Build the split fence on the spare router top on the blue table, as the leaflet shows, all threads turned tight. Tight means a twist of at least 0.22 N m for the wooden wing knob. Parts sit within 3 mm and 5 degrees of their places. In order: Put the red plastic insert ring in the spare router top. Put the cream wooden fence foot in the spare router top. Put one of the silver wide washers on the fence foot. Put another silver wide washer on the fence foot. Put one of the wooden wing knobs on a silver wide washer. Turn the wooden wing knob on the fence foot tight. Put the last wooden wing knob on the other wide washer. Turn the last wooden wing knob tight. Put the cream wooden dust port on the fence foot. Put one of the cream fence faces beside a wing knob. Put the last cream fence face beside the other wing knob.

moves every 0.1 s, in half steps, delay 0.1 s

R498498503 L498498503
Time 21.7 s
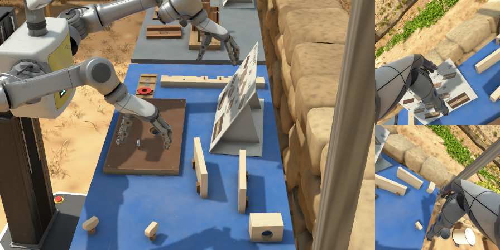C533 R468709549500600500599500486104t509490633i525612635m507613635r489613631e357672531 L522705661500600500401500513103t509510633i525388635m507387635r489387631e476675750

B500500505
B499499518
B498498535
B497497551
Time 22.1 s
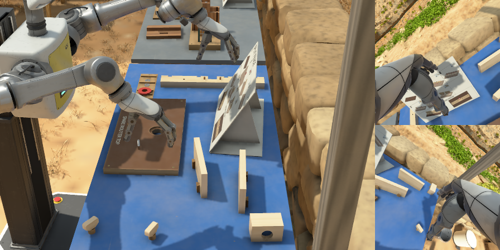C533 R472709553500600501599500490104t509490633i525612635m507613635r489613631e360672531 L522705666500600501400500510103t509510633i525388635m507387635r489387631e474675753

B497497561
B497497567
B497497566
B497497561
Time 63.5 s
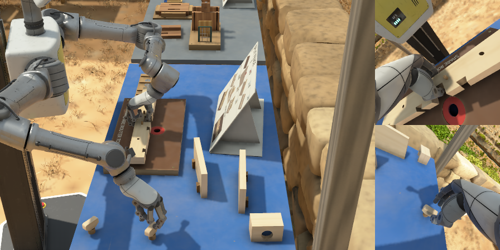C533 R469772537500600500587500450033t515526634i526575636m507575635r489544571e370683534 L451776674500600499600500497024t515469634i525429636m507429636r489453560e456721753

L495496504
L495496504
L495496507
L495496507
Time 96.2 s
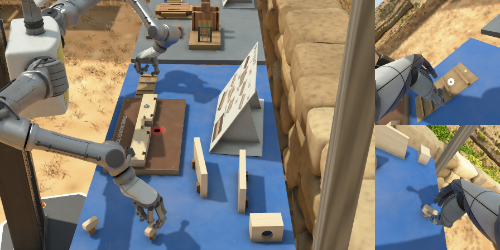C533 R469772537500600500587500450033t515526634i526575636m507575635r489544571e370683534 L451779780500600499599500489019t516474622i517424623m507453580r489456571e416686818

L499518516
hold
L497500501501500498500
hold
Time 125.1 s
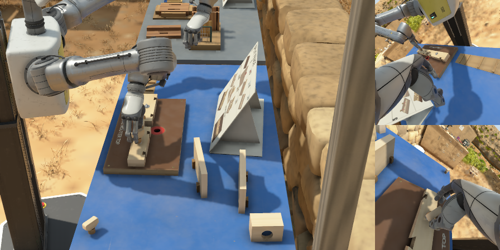C533 R453766640500600499475499403057t512513634i526586635m507586635r489544571e473671598 L502742772500600500554500584019t516475622i517424624m507453580r489456571e434681801

R511498456500498500500t500502500
R492498455500498500500t501504500
R473500462500498500500t501505500
R462500474t501506500
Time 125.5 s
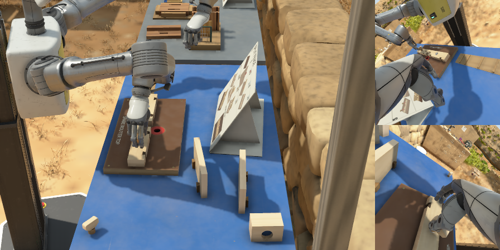C533 R456766632499600500477500403059t512511634i526586635m507586635r489544571e469670590 L502742772500600500554500584019t516475622i517424624m507453580r489456571e434681801

R455498491498496499500t501506500
R453498511t501504500
R461498529500496500500
R476500542t500498500
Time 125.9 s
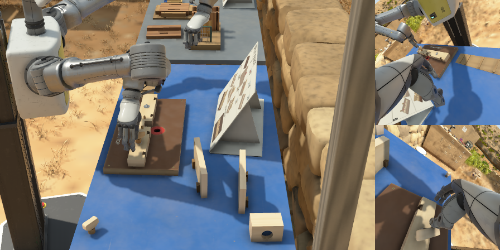C533 R448766629500600500479500402050t513519634i526586635m507586635r489544571e469670589 L502742771500600500554500584019t516475622i517424624m507453580r489456571e434681801

R495500545t499496500
R514500544500496500500t499494500e517500546
R529500532t499493500e509496528
R540500516500498500500t499494500
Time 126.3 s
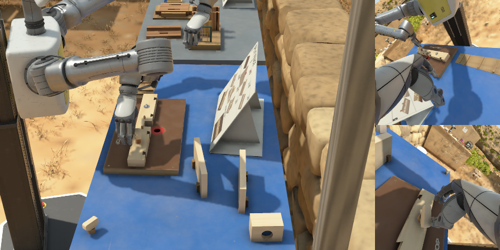C533 R447766638500600500481500402051t513519634i526586635m507586635r489544571e473671599 L502742772500600500555500584019t516475622i517424624m507453580r489456571e434681800

R542500500500498500500
R535500485t500498500
R524500480
R512498479501498498500t500502500
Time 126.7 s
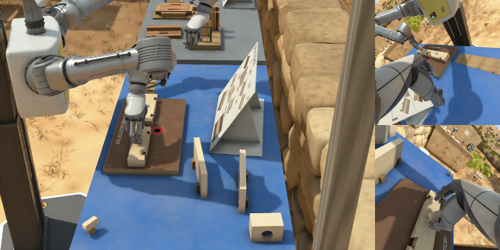C533 R455766639500600499483499402058t512512634i526586635m507586635r489544571e473671599 L502742772500600500554500584019t516475622i517424624m507453580r489456571e434681801

R500498490t501504500
R486498510t501505500
R476498524t501507500
R473498528
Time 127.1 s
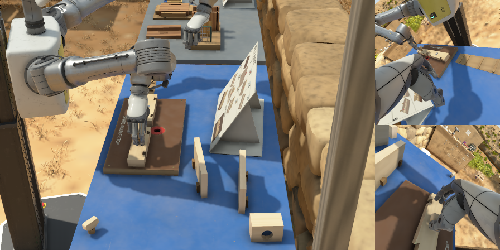C533 R456766638500600500484500401057t512512634i526586635m507586635r489544571e472670597 L502742772500600500554500584019t516475622i517424624m507453580r489456571e434681801

R481500521t500501500
hold
R496500502
hold
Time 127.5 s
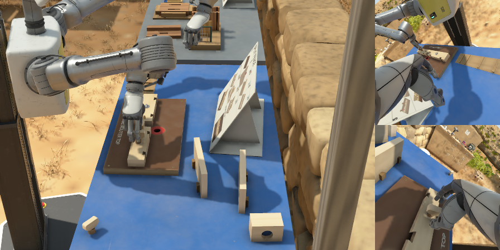C533 R452766642500600499483500401054t513516634i526586635m507586635r489544571e474671602 L502742772500600500555500584019t516475622i517424624m507453580r489456571e434681801

hold
R498498499t500503500i500497500m500497500
Rt501505500i500495500m500495500
Ri500495500m500495500
Rt501504500i500495500m500495500
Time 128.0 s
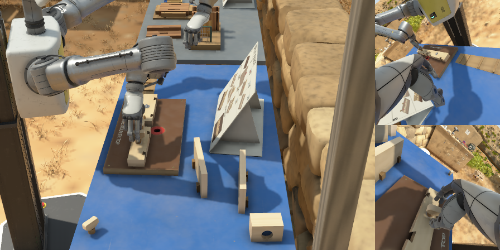C533 R452766642500600500483500401049t513518634i526584635m507584635r489544571e474671602 L502742772500600500554500584019t516475622i517424624m507453580r489456571e434681801

Rt501504500i500495500m500495500
Ri500495500m500495500
Rt501503500i500495500m500495500
Rt501503500i500495500m500495500
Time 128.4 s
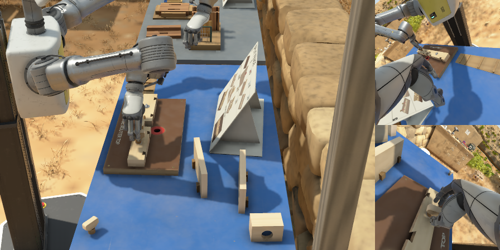C533 R452766642500600500483500401038t514523634i526577635m507577635r489544571e474671602 L502742772500600500554500584019t516475622i517424624m507453580r489456571e434681801

Rt501504500i500495500m500495500
Ri500495500m500495500
Rt501504500i500495500m500495500
Rt501504500i500495500m500495500
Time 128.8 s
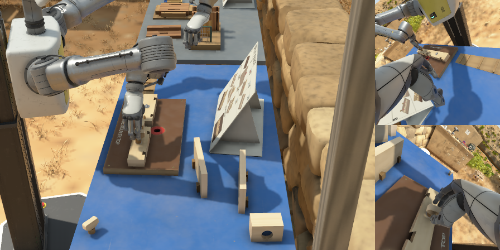C533 R452766642500600500483500401028t515527634i526571635m507571635r489544571e474671602 L502742772500600500554500584019t516475622i517424624m507453580r489456571e434681801

Ri500495500m500495500
Rt501504500i500495500m500495500
Rt501504500i500495500m500495500
Rt500501500i500495500m500500499
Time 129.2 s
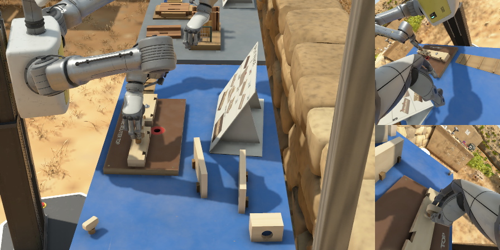C533 R452766642500600500483500401019t515530634i526565636m507566636r489544571e474671602 L502742772500600500554500584019t516475622i517424624m507453580r489456571e434681801

Rt500499500i500495500m500500499
Ri500494500
Rt501506499i499497499m500497499
Rt502518495i498492496m499491497r500500498
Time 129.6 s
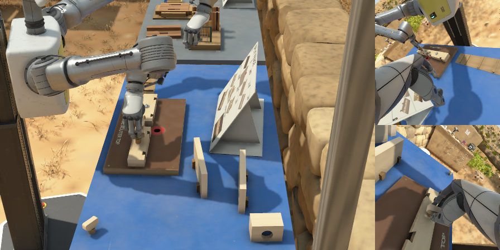C533 R452766642500600500483500401017t515530634i526561636m507566635r489544571e474671602 L502742772500600500554500584019t516475622i517424624m507453580r489456571e434681801

Rt503529490i497487493m499487494r500500497
Rt503528490m499487494r500500497
Rt502523493i497489496m499490496r500500497
Rt501521493i497490496r500500497
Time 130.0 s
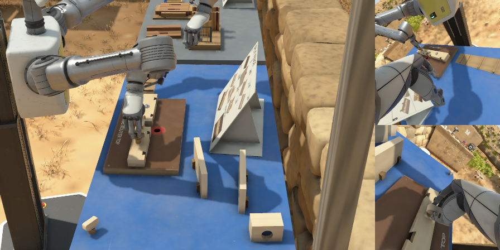C533 R452766642500600500484500401013t516533634i527560635m507564635r489544569e474671602 L502742772500600500554500584019t516475622i517424624m507453580r489456571e434681801

Rt501521493r500500497
Rt502522492i497488495m500489495r500501497
Rt502525491i497487495m500488494r500501497
R497498501500514500500t501521493i498489496m500490495r500501497
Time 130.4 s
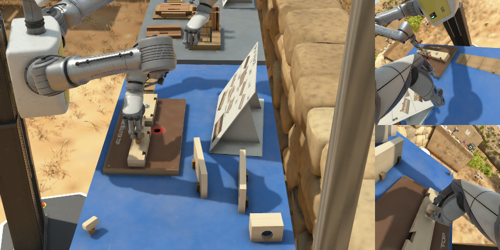C533 R452766642500600500484500401013t516533634i526560635m507564635r489544565e474671602 L502742772500600500554500584019t516475622i517424624m507453580r489456571e434681801

R496498499500540500500t501520494r500501497e495506482
R496498499500558500500t501520493
R496498499500566500500t501520493r500501498
R496500499500566500500t501521493i497490496r500501499
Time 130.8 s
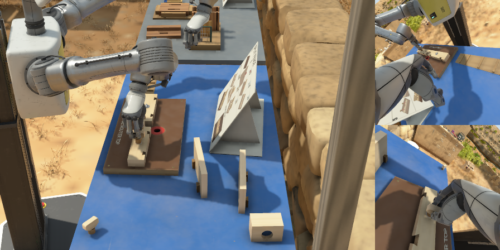C533 R452766642500600499460500408013t516533634i527560635m508564635r489546561e473672599 L502742772500600500555500584019t516475622i517424624m507453580r489456571e434681801

R496498499500566500500t501521493e488512455
R496498499502564501500t501522492m498489495
R494498501502564501500t502525491i497488495m498488494
R494498501501564498500t502528489i497487494m498486493e479506454
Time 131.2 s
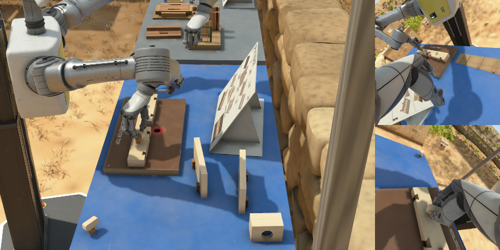C533 R452766642500600499422499437013t516533634i526560635m508564635r489546560e471675590 L502742772500600500554500584019t516475622i517424624m507453580r489456571e434681801

R494498501501564498500t502530488i497486494
R496498502500566500500t502530488i497487494
R496498502502566501500t502530488i496488495
R496498502502566501500t502530488i496488495
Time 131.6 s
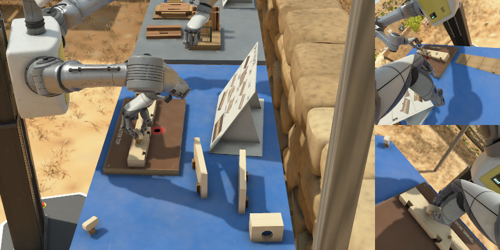C533 R451766643500600499402500479013t516532634i527559635m507564635r489546560e466676579 L502742772500600500554500584019t516475622i517424624m507453580r489456571e434681801

R496498502501566498500t502530488m499485493e464502450
R496498502501566498500t502530488
R498498503502566501500t502531488i498489495
R498500503502566501500t502531488i498490496
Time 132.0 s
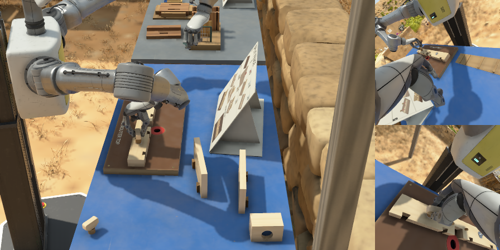C533 R451766643500600499403500525014t515532634i525558635m507565635r489546560e458677568 L502742772500600500554500584019t516475622i517424624m507453580r489456571e434681801

R499500502501568498500t502532488m498483492
R497500501501568498500t502532487i498491496
R497500501500568500500t502532488m498481491e452496457
R497500501500556500500t502532488i498492497
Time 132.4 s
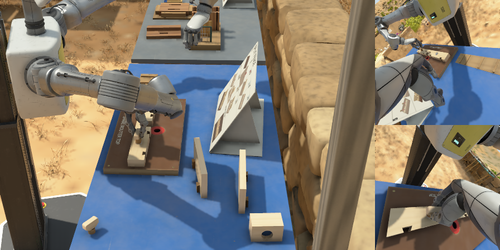C533 R451766644500600500425500566015t515531634i526557634m508567636r489546560e449677558 L502742772500600500554500584019t516475622i517424624m507453580r489456571e434681801

Rt502533487i498493497m497482491
Rt502533488i498494498m496481491
R496500499500506500500t502533487
Rt502533487
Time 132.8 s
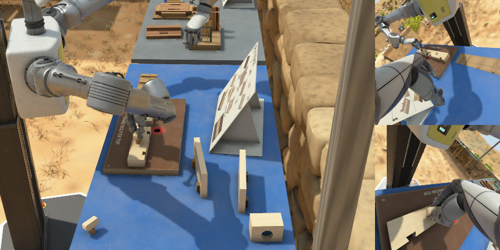C533 R452766644500600500441500581016t515530634i526557634m509568636r489546560e444676555 L502742772500600500554500584019t516475622i517424624m507453580r489456571e434681801

Rt503533487
Rt501518495i499497499m498489496
R496498499t500501500i501500500m500499500
Rt500499500i500501500m500501500
hold
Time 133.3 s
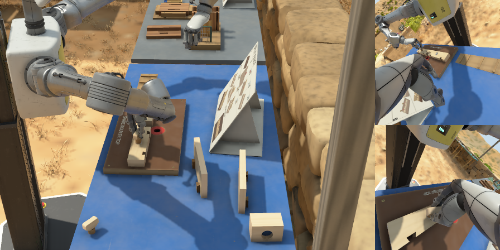C533 R451766644499600500442500582019t515528635i526558635m509569637r489546560e444676554 L502742772500600500555500584019t516475622i517424624m507453580r489456571e434681801

Rt500501500i500502500m500500499
Rt500501500i500502500m500501500
Rt500498499i500505500m500504499
Rt499496499i500513501m499507499r500498505
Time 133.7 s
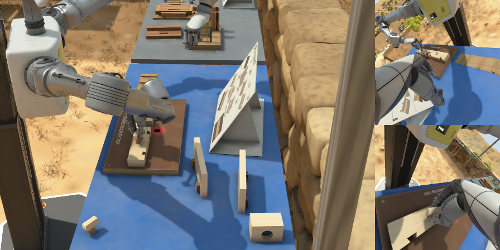C533 R451766644499600500443500582023t514526635i526560635m509571637r489546560e444676554 L502742771500600500555500584019t516475622i517424624m507453580r489456571e434681800

R497488501t499493499i500516501m498509499r500497507
R497468501t499492499i500517500m498509499r500497507
R493456483t499496500m499505500r500499506
R484456453500496500500t500499500r500500504
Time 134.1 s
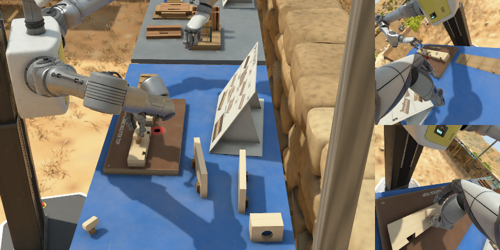C533 R451762643500600500444500583045t513519634i526578635m507581635r489543567e442675553 L502742772500600500555500584019t516475622i517424624m507453580r489456571e434681800

R476472422500494500500t500502500
R470494403500492500500t500502500m500499500
R467510394500492500500i499501501r500500501
R468514392499492502500
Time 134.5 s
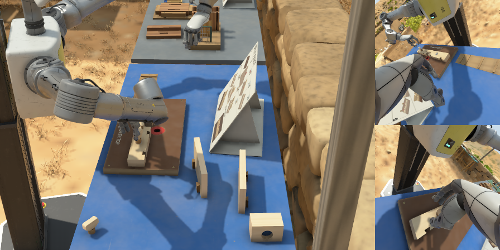C533 R446758627500600501440499580045t514520634i526581635m507582635r489543571e425675543 L502742771500600500554500584019t516475622i517424624m507453580r489456571e434681801

R468514392497490501500
R468516392497490501500
R466514391496492502500
R466514391496492502500e421512487
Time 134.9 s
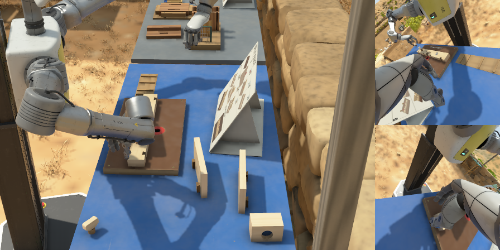C533 R440761604501600502435499576045t514520634i525582636m507582635r489543571e404678535 L502742771500600500554500584019t516475622i517424624m507453580r489456571e434681800

R466514391497490501500e425514492
R468514392497490501500e435510496
R466514391496492502500e444506500
R468514392496492502500e453502501
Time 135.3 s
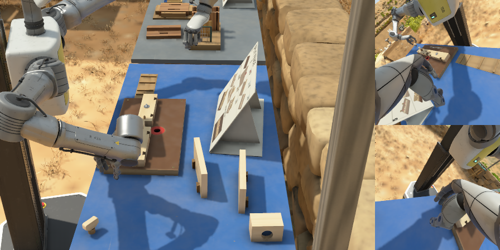C533 R434764581501600501431499572045t514520634i525582636m507582635r489543571e386680533 L502742771500600500554500584019t516475622i517424624m507453580r489456571e434681800

R468514392497490501500e462502503
R466514391497490501500e471498504
R467514394497492501500e478496504
R469514401496492502500e492486504
